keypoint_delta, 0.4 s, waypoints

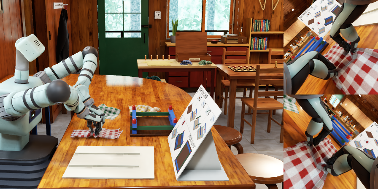R -222 606 1643, 2 100 9, 98 -4 21, 0, tips 14 28 104, 18 38 104, 3 38 105. L -219 605 1724, 2 100 -9, -97 4 24, 0, tips 13 -29 105, 18 -41 105, 4 -38 106. Base. Camera 1626, 0 24 97, 100 0 0

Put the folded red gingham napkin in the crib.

R499483500t502528487i498483491m501492494 L499483501496500501504500499t503468484i498519490m500510494 B500500500
